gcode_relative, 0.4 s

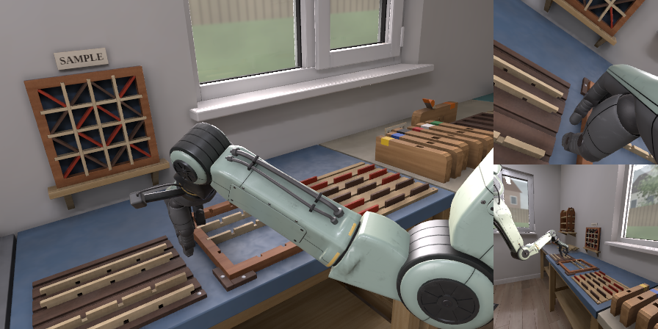R 675 -117 62, 6 -2 -100, 69 -72 6, 6, tips 19 38 149, 21 74 150, 8 52 90, -14 48 79. Base. Camera 318 378 449, 36 -86 -37, -93 -36 -9

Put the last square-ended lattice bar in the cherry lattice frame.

G91 G1 X35.7 Y79.0 Z-5.1 A0.1 B0.4 C0.4 S5.9
